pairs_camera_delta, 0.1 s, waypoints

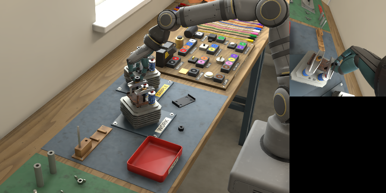R -24 -63 1419, 0 83 56, -98 11 -18, 4, tips 13 28 104, 13 51 106, 6 37 53. Base. Camera 887, 2 -83 -55

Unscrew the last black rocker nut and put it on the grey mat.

position x=+0 y=+0 z=+0 rotation rx=-0.4 ry=-27.8 rz=-17.8 grip=-4 thumb thumb_x=+2 thumb_y=+25 thumb_z=-11 index index_x=+5 index_y=-27 index_z=-13 middle middle_x=+0 middle_y=+0 middle_z=+0 | base forward=+0 left=+0 turn_left=+0.0
